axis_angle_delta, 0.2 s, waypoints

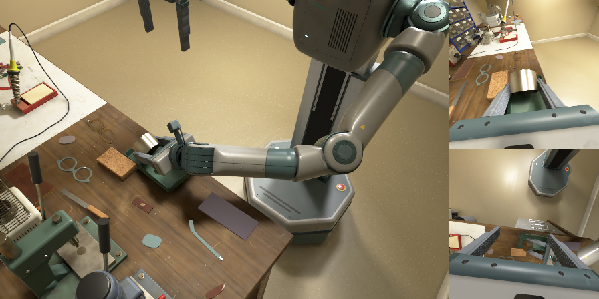R 534 -280 327, 0 0 -100, 0 100 0, 128. L 705 -228 55, 0 -86 -51, -100 0 0, 68. Camera 1057 362 829, -49 -41 -77, -65 76 1

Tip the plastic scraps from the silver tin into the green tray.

right position: 0.0 0.0 0.0; rotation: -0.77 -0.64 0.00 0.1
left position: 0.0 0.5 0.1; rotation: -1.00 0.00 0.00 7.8; gripper: 5.5
